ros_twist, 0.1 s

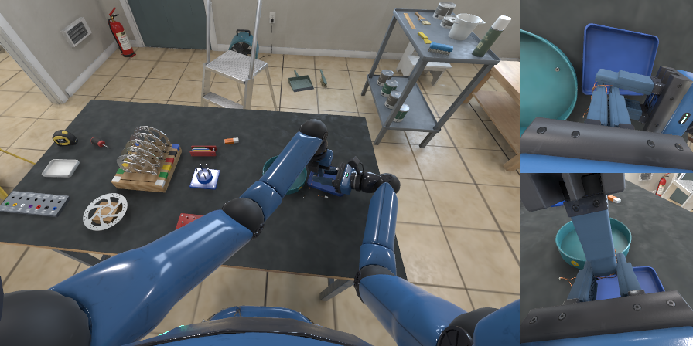R 607 -193 857, 42 83 -36, 91 -37 19, 31. L 603 -193 872, 9 -28 -96, -41 -88 22, 7. Base. Camera 104 2 1541, 59 2 -81, 4 -100 0

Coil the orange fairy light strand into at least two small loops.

right_twist: {linear: {x: 0.000, y: 0.000, z: 0.000}, angular: {x: 0.00, y: 0.00, z: 0.00}}
right_gripper: {position: 0.030}
left_twist: {linear: {x: 0.000, y: 0.000, z: 0.000}, angular: {x: 0.00, y: 0.00, z: 0.00}}
left_gripper: {position: 0.009}
cmd_vel: {linear: {x: 0.000, y: 0.000}, angular: {z: 0.00}}
